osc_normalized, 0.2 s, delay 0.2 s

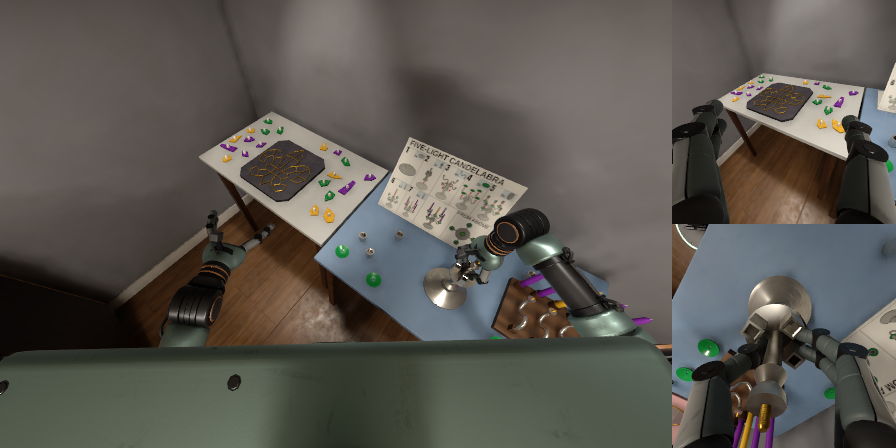R 362 -399 928, 0 0 -100, 99 12 0, 28, tips 0 -24 144, 12 19 146, -12 24 146. L 452 243 1062, 96 -8 -25, -12 -98 -17, 126, tips 0 75 145, 12 -74 147, -12 -74 147. Base. Camera 122 -3 1567, 54 -1 -84, -2 -100 0

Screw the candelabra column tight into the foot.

[-0.015, -0.017, 0.006, -0.001, -0.012, -0.621, 0.79, 0.000, 0.000, 0.000, 0.000, 0.000, 0.000, 0.000, 0.000, 0.000, 0.000, 0.000, 0.000, 0.000, 0.000, 0.000, -1.00, 0.000, 0.000, 0.000, 0.000, 0.000, 0.000, 0.000, 0.000, 0.000, 0.000, 0.000, 0.000]
